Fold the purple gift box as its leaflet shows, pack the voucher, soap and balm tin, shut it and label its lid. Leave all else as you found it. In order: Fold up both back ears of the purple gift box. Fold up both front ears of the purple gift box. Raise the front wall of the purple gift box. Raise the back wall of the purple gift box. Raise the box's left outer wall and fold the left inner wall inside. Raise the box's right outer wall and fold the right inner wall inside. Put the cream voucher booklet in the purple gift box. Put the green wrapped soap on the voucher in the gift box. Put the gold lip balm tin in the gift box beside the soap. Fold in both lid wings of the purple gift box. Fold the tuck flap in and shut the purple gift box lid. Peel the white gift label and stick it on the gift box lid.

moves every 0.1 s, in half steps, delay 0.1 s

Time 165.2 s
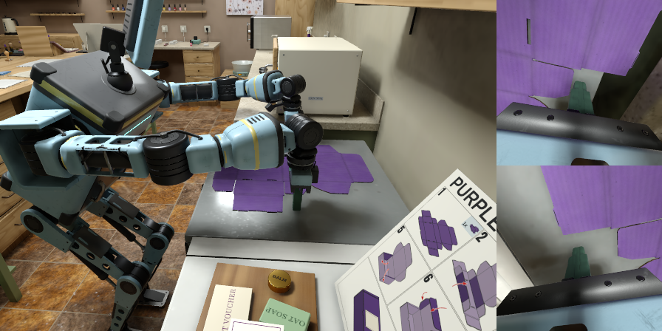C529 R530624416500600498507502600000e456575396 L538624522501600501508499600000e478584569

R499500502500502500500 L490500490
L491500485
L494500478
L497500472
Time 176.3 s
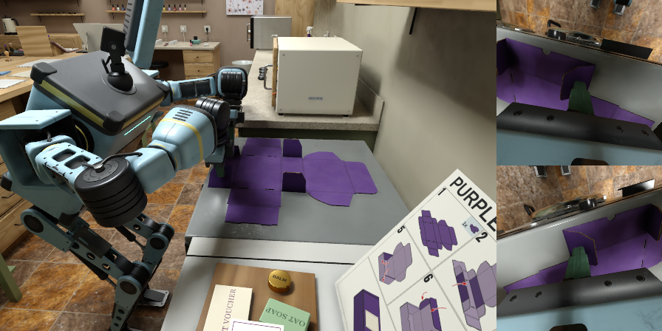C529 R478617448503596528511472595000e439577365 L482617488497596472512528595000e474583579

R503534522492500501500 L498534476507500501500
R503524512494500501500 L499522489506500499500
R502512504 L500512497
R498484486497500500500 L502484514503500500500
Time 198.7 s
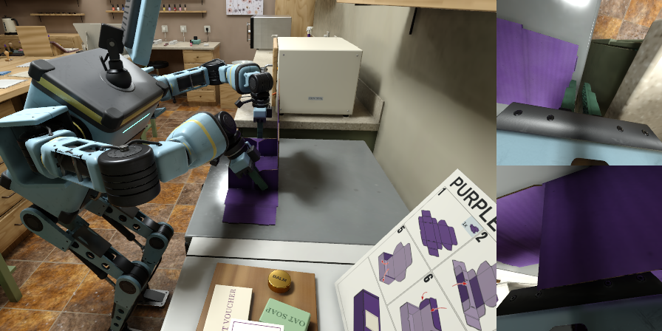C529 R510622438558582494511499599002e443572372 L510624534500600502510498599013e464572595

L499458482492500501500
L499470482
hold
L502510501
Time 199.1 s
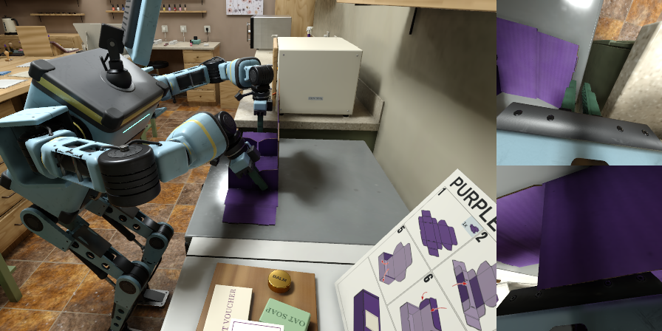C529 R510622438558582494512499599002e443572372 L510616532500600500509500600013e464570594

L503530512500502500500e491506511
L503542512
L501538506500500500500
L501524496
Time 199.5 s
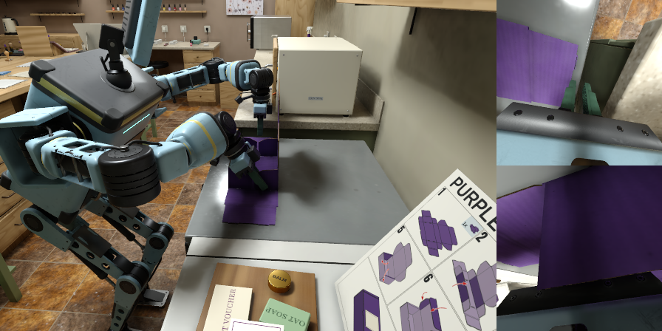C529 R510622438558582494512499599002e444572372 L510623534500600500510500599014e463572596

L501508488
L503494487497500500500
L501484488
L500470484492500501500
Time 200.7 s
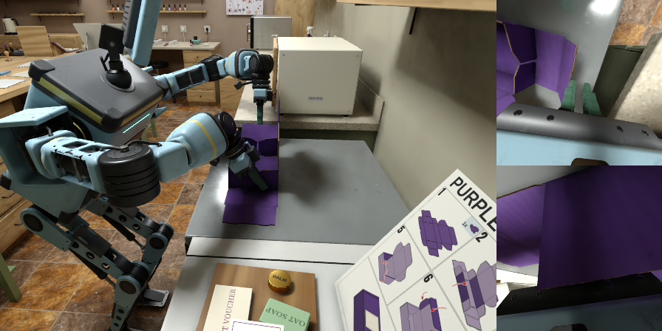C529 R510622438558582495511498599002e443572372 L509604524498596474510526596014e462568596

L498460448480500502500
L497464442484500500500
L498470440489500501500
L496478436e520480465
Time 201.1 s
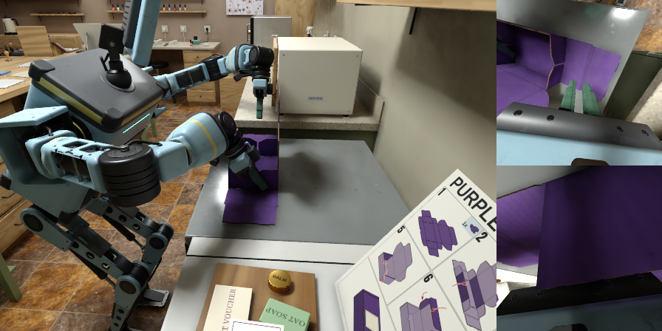C529 R510622438558582494511499599002e444572372 L508596512497592461509539591014e465567592

L499484443500500500500e519482466
L503492500508500499500e503486490
L508502562517500498500
L510518591524500498500
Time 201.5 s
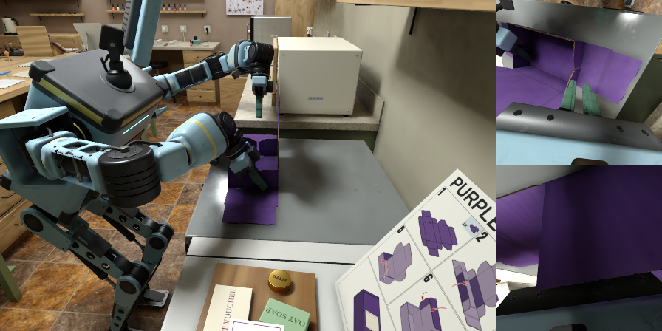C529 R510622438558582494512499599002e444573372 L507593508497593464509536593014e466564590

L511528590527500498500
L512544583530500498500
L509556573530500498500
L506566548524500498500e493508512
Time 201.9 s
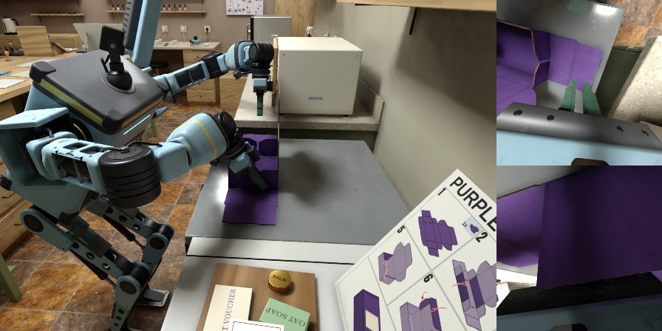C529 R510622438558582494512499599002e444573372 L509600527499599483510517598014e462566595

L504572521516500500500
L501566488500500500500
L501556470489500501500
L500530474
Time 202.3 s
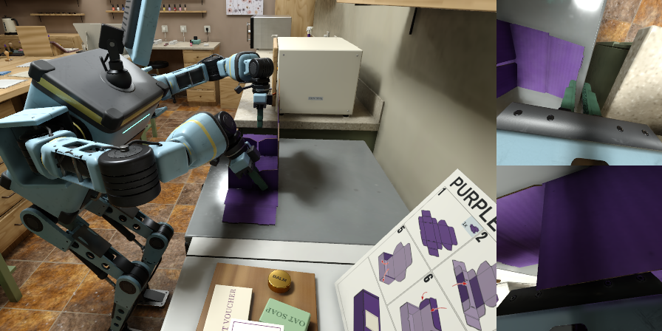C529 R510622438558582494512499599002e443572372 L509614529499599489510511599014e463570596

L500510490
L502502497
hold
L503500502
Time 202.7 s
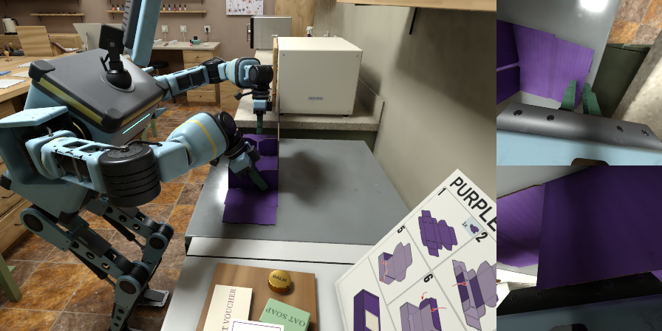C529 R510622438558582494512499599002e444572372 L509617527499599487510514599014e463571596

L504496518506500499500
L504494536513500500500
L506502541516500500500
L506514535514500498500
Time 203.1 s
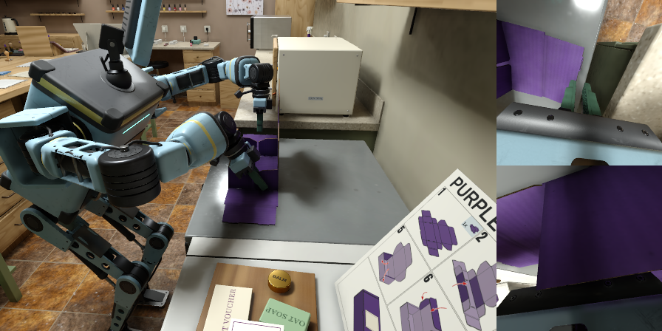C529 R510622438558582494512499599002e444572372 L510616532499600492510508599014e462570596

L504530518510500500500
L502542504507500501500
L504538495
L502526491e505500497
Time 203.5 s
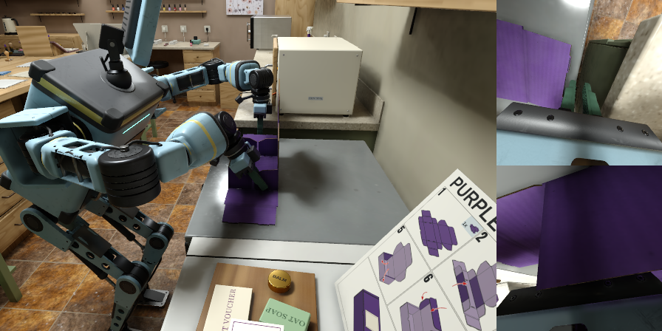C529 R510622438558582494512499599002e444572372 L510623535500600499510501599014e462573597

L501514486
L499504482
L500496480497500500500
L501484483494500501500
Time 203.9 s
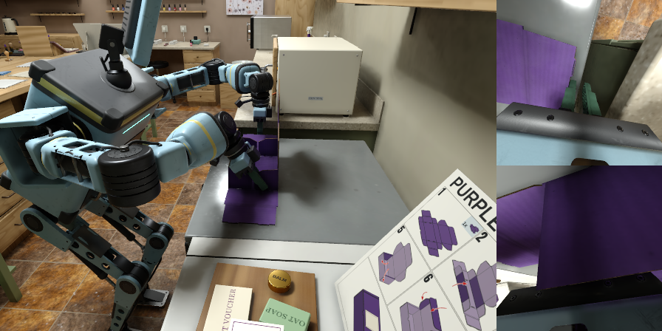C529 R510622438558582494512499599002e443572372 L510624533500600499510501599013e463572595

L501472483492500501500
L500466480492500501500
L500460474486500502500
L499458472482500501500
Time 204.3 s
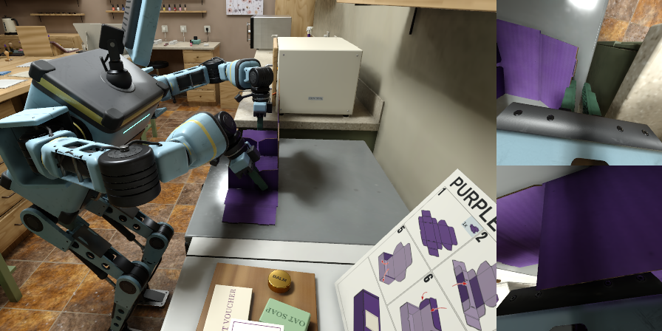C529 R510622438558582494512499599002e444572372 L509617529499600492510508599014e463570595

L499458469479500501500
L499458466478500503500
R504524495 L498460463475500503500
L500464462473500502500
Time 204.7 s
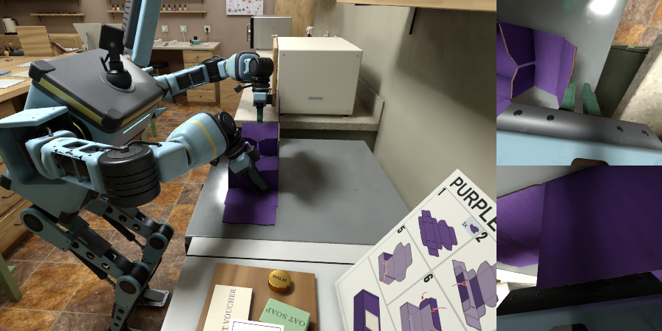C529 R510621438558581495511499599002e443573372 L509607522497597476510525596014e463569595

L500466457476500502500e502496497
L499466453480500502500e506488489
L498470448484500500500
L497474445489500501500
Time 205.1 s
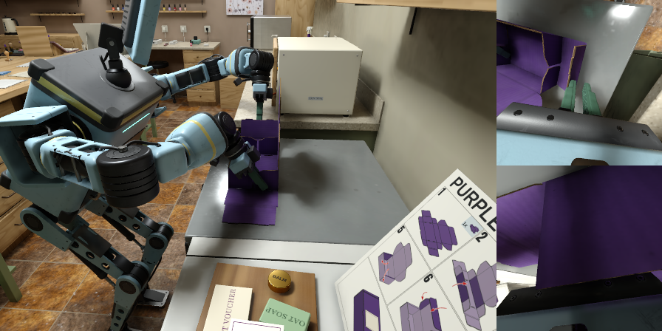C529 R510621438558581495511498599002e443573371 L508601513496592462509538592014e464568594

L497476439
L498484450
L505484504507500501500
L509482563516500500500
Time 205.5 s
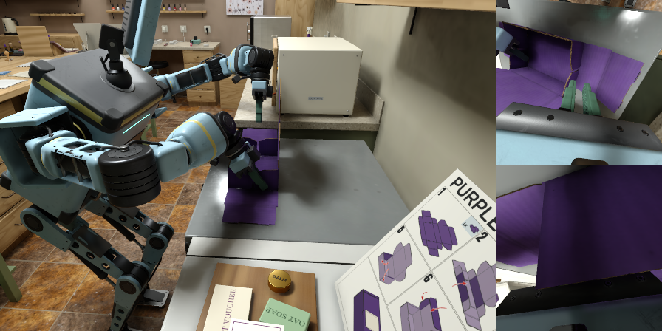C529 R510621438558581494512499599002e444572372 L507596505496592461509539592014e467566588

L510496591522500497500e478488528
L510518591527500498500e479492527
L509538586531500499500e483498522
L509556576532500497500
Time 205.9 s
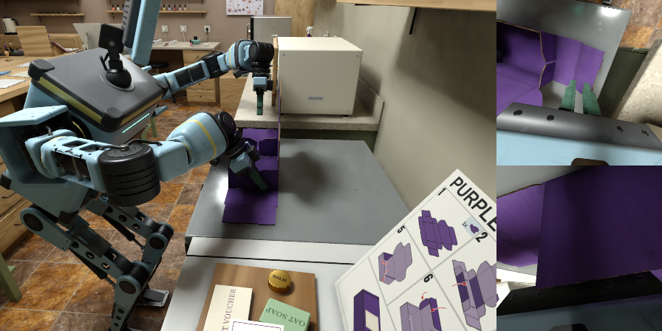C529 R510621438558581494512499599002e443572372 L509598524498598479510521597014e463564594

L506568551525500497500
L504572521514500498500
L502568491500500500500
L501556470490500503500
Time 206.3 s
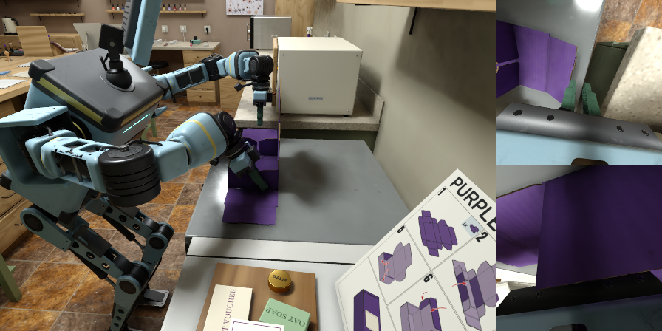C529 R510621438558581494512499599002e444572372 L510613530499599490510510599014e462569596

L500532474490500503500
L501512486
L502502497
hold
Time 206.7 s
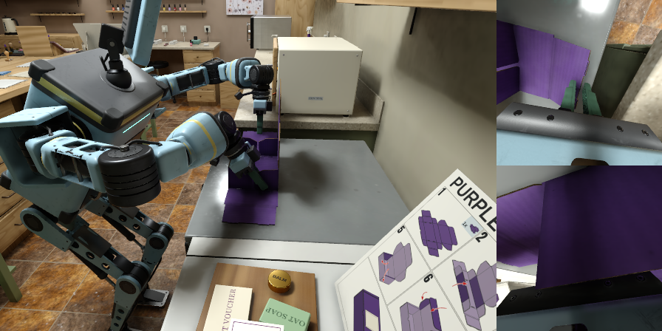C529 R510621438558581494512499599002e444572372 L509617527498599486510515598014e463572596

L503498502
L504490518506500499500
Re500510497 L504484534511500499500e492482507
L506498535516500500500
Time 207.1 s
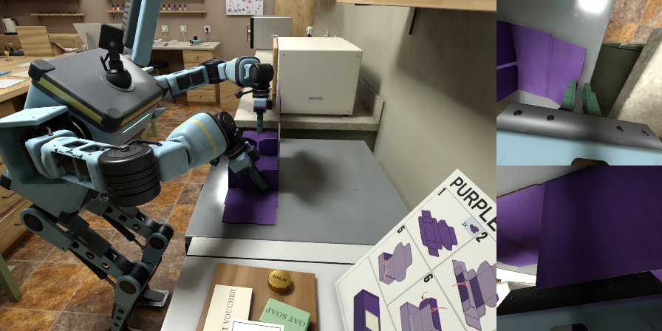C529 R510621438558581494512499599002e443572372 L510615531499599489510511599014e462570597

L506518528517500498500
L505536514514500498500
L503542502
L501538496
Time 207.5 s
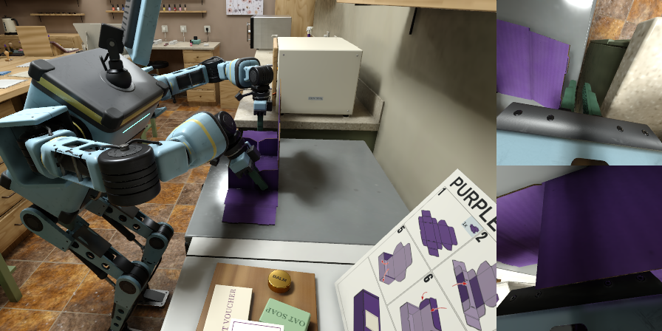C529 R510621438558581494512499599002e443572372 L510621534500600498510502599014e462571596

L500528490497500500500
L499516482490500503500
L500506474483500502500
L500502467479500501500
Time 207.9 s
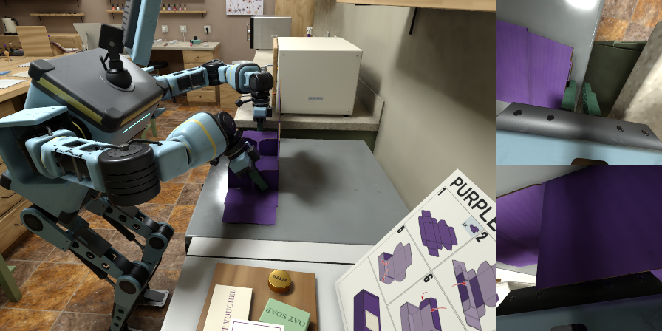C529 R510621438558581494512499599002e443572372 L510624532499600492510508599015e462573597

L499502456476500502500
L497502442475502503500
L495500428472502503500
L494500414465504503500e506512495
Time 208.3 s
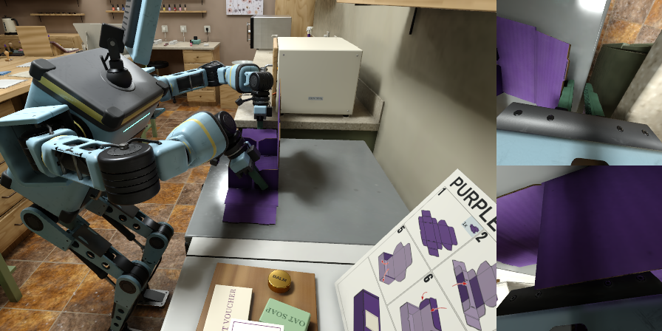C529 R510621439558581494511500599002e443572372 L510624531498598482508518598022e460575599

R503504492502500501500 L503500492502500501500 B500500500
hold
L501498486500498500507
L498502496
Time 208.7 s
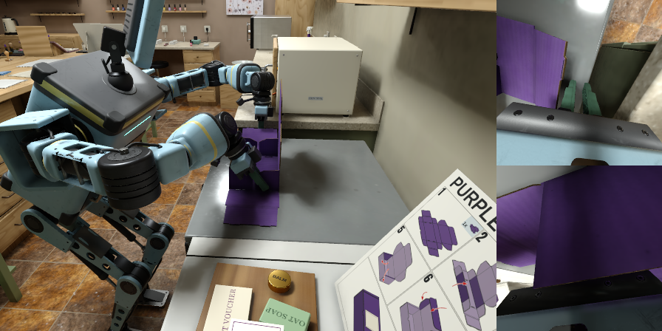C529 R510621437558582494512499599002e443573372 L510623529498599485508515599014e461574598

hold
L502504504497500500500
L502500504498500499515
R502508501 L502484514500502500500
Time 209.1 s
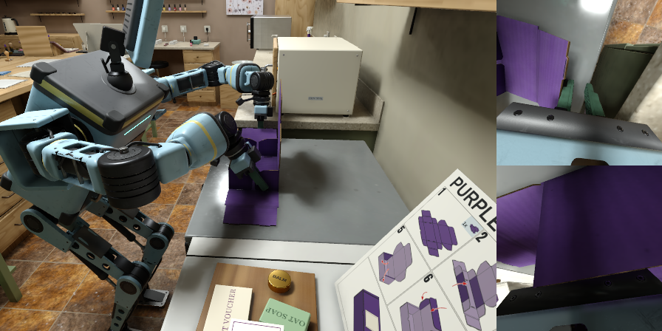C529 R510621438557582494511499599002e443573372 L510623530498598482508518598036e460575599

R502512501 L503460522500502500500
R500516500 L502440520496500499500
R500520500 L502436507487500500500
R500522500 L499448479480502502500
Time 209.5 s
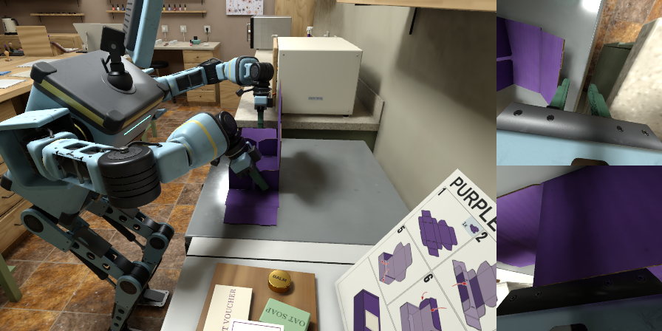C529 R510621438557582494511499599002e443573372 L510614534499598480509520598036e459573601

R502524501 L499470453476500502500
L497506442473500502500
L499532446475500503500e500518503
L501538460480500502500
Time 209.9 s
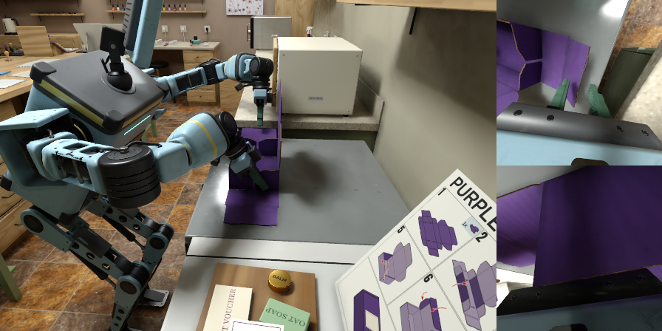C529 R510621438557582494511499599002e444573372 L509611523497592461508540591036e459574601

L499530472486500502500
L499514482
L501500486
L502490484
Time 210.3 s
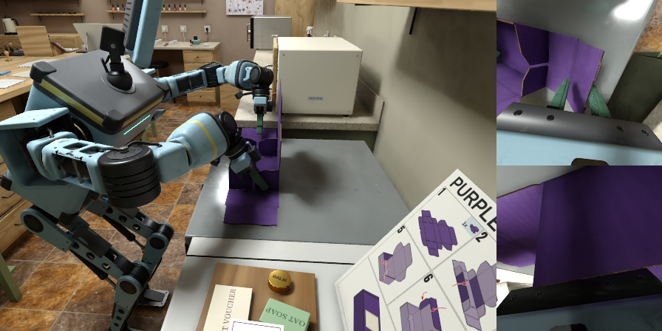C529 R510621438557582494511499599002e444573372 L509614518496589455508545589036e460576600

L502486484
L501490488
hold
hold
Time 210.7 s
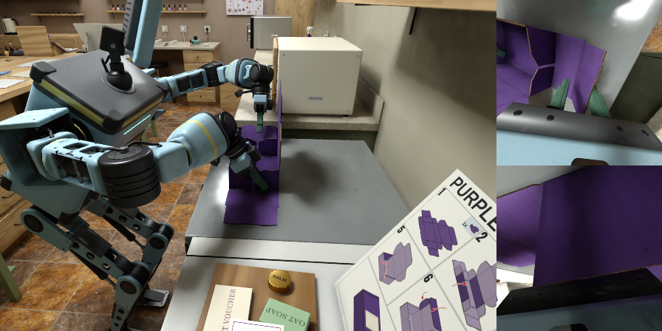C529 R510621438557582494511499599002e444573372 L508612516496589455508545589036e461575599

hold
L501496493502502501471
L500492484503502500500
L501494486
L501498493
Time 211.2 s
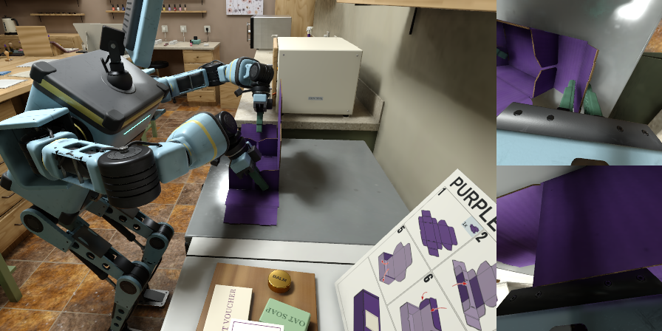C529 R510621438557582494511499599002e444573372 L508611514496590456509544589009e462575598

L501492496503500500500
L502482491508500499500
L501472486516500500500
L500466480521500499500
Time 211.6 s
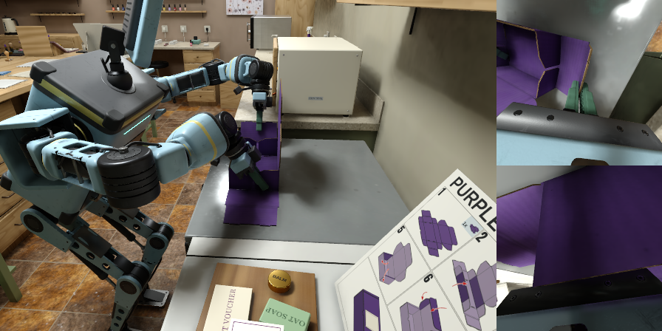C529 R510621438557582495511498599002e443573371 L508607512496592462509538592005e464572594

R500524500498500499500 L501462473524500498497
L500462467527500498500e526448441
L499464459528500497500
L497470452530500498505
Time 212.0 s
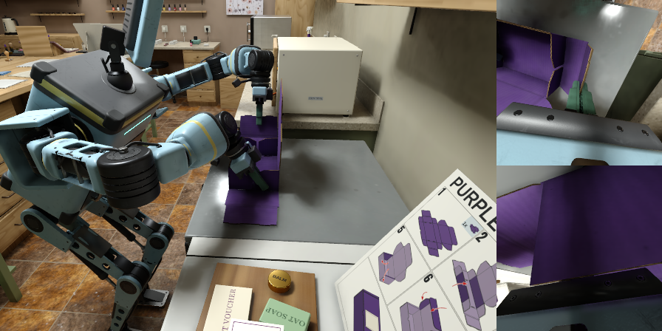C529 R510621438557582494511499599002e443573372 L507599506498598482509518598002e470561582

L498480460522500497500
L502492481510500497497
L502500497
L501504498498500499504
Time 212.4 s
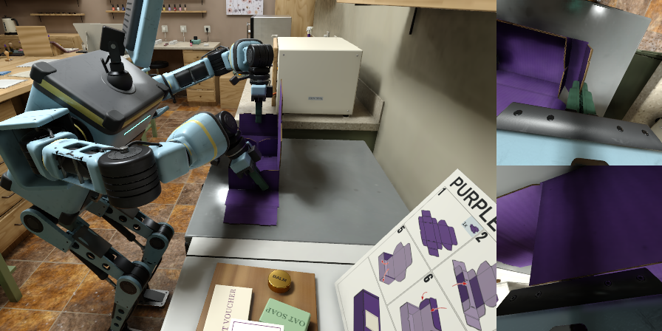C529 R510621438557582494512499599002e444573372 L507596502499600493509507599002e472557573

L502504497
hold
hold
R503502500500500500500 L503502500500500500500
hold
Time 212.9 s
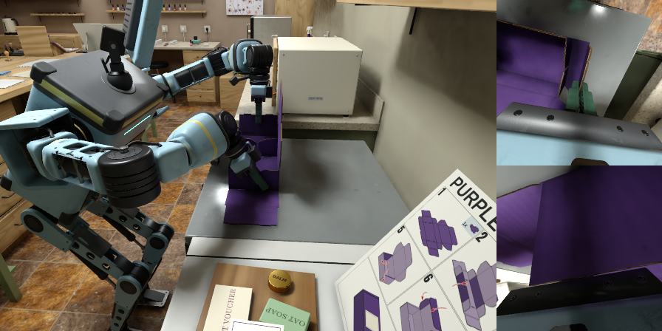C529 R510621438557582494512499599002e444573372 L507596501500600493509507599004e472557573

hold
hold
hold
R500506503 L501500498500500500495
R500510503 L500500497
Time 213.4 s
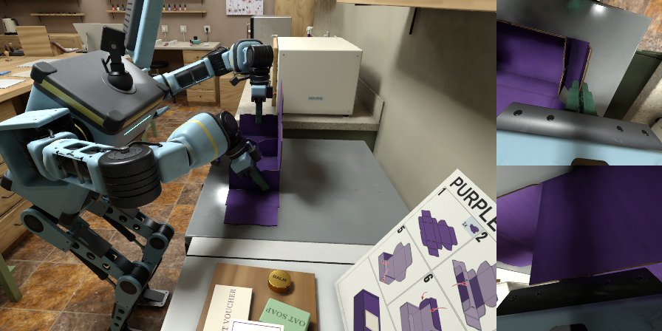C529 R511621438557582494512499599002e444573372 L507596501500600493509507599004e472557573

R500514503 L498494483508500499500
R500516503 L497492468517500501500
R500520503 L496490456521500499500
R500522503 L496492456521500499500
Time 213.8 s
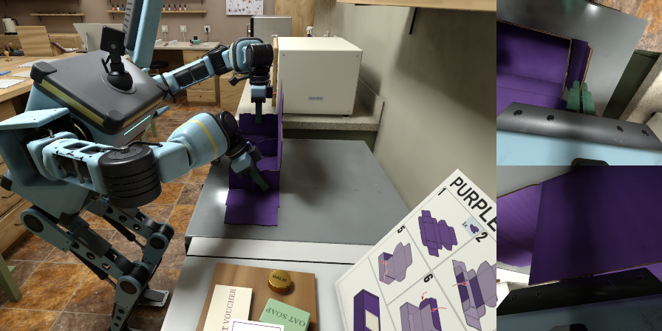C529 R511621438557582494511499599002e444573372 L506594496501600505509495599002e474553563

L498496460518502499500
L497498468513502500500
L498500480507500501500
L499500492
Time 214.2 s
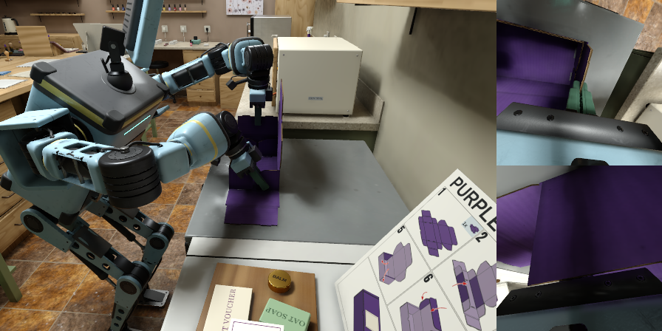C529 R511621438557582494511499599002e444573372 L505594490502599516509484598002e475551552

hold
L501500498
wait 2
L501500498499502502540
L501500498499502502540
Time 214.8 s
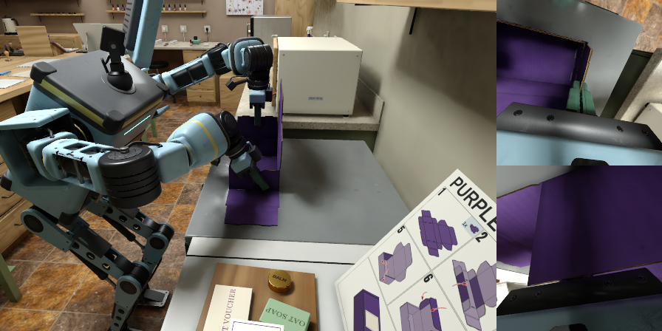C529 R511621438557582494511499599002e444573372 L505593489502599516509484598005e475551552

L501500498497500500540
L503502500500500500535
L503502500500500500500
L503502500
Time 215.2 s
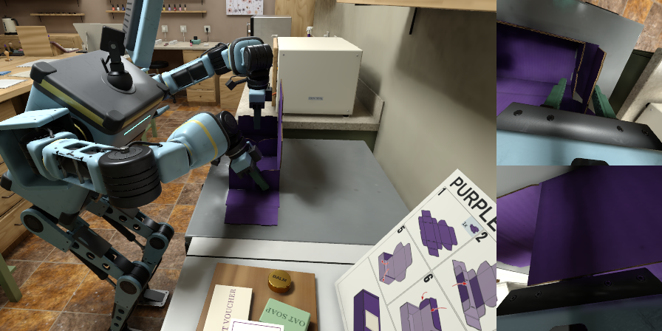C529 R511621438557582494511499599002e444573372 L505593489502599515509485598054e475551552

hold
hold
L503488512494500501500
L504462531486500502500e487486546
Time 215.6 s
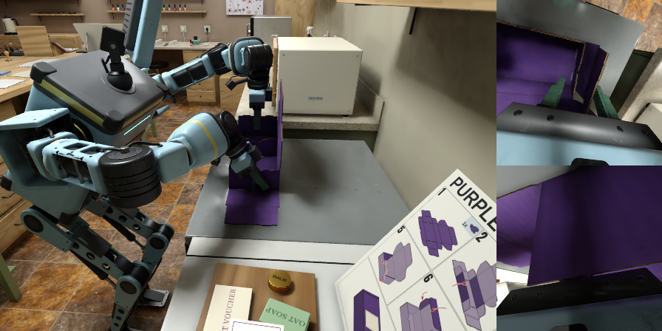C529 R511621438557582494511499599002e444573372 L505592490502599514509486599054e475551554

L507450553479500501500
L507462572479500501500
L509488583482500504500
L511506587483500502500
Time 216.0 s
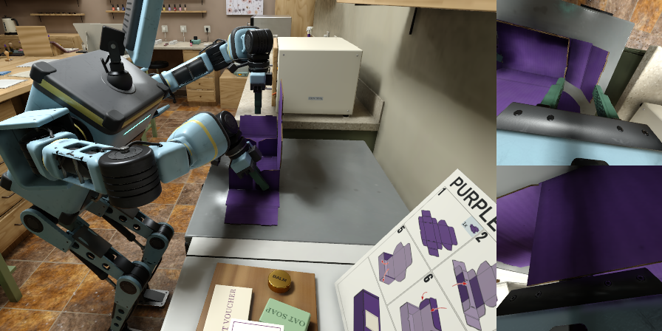C529 R511621438557582494511499599002e444573372 L507585505500600499509501600054e471551571

L510524584486500502500e475532584
L510536581488500503500e470534581
L509548576489500501500e471540573
L509556570492500501500e470540565
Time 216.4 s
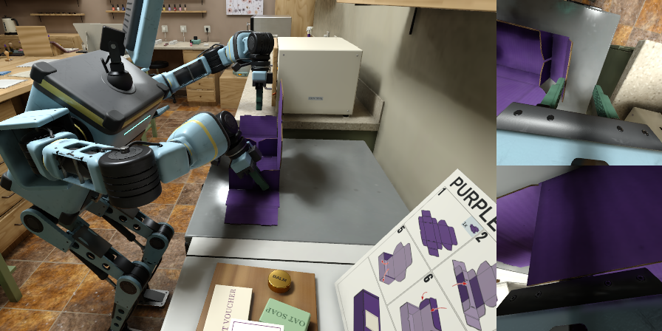C529 R511621438557582494511499599002e444573372 L509591522499599489509511599054e465559589

L505566552492500501500
L505574526492500501500
L504558508494500501500
L503530502
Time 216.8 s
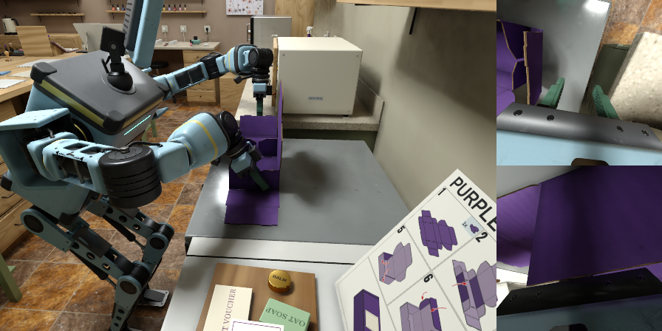C529 R511621438557582494511499599002e444573372 L509605530499599483509517598054e461567597

hold
hold
hold
L496512482486498502500
L490522464472498503500
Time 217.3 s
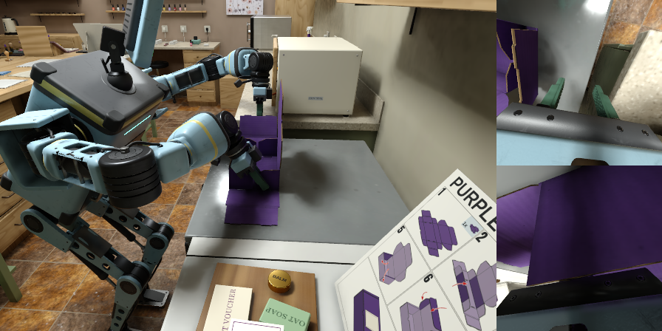C529 R511621438557582494511499599002e444573372 L509606529499598482509518598054e460569598

L492522455466498504500
L495516451468500503500
L498510450472500501500e497514508
L500504452476498499500
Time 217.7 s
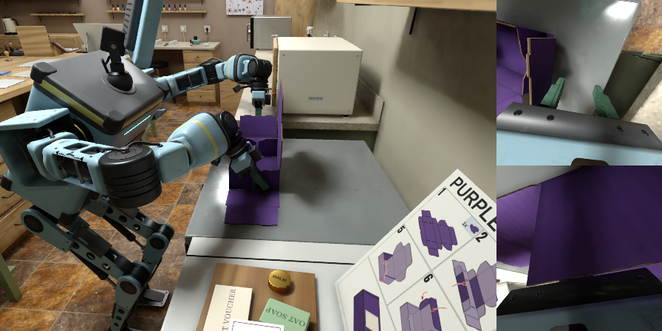C529 R511621438557582494512499599002e444573372 L507610519497591459508541591054e459574600

L500496452481498498500
L497492452487498497500
L498490450490498497500
L498490450491498495500
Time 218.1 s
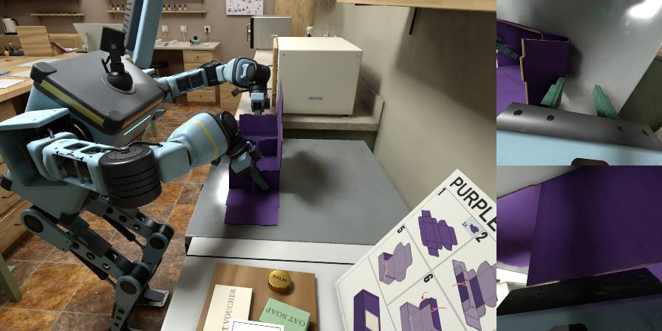C529 R511621438557582494512499599002e444573372 L506609510498586449507551586054e460575599

L498490450492496494500
L500490452495496494500
L500494454497496495500e515488481
L499498456498496496500
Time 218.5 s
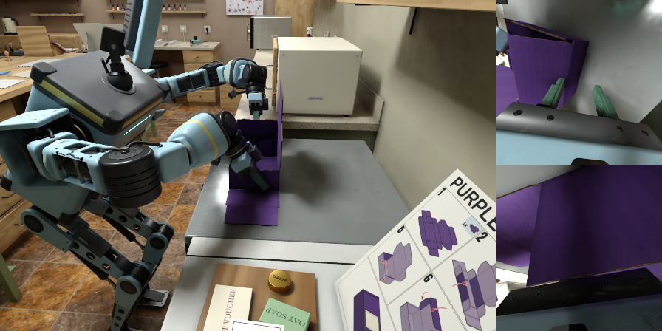C529 R511621438557582494512499599002e444573372 L505607500503583444507556583054e463575596

L499500456504498495500
L499500456508498496500
L500504462516498495500
L499508469525498494500
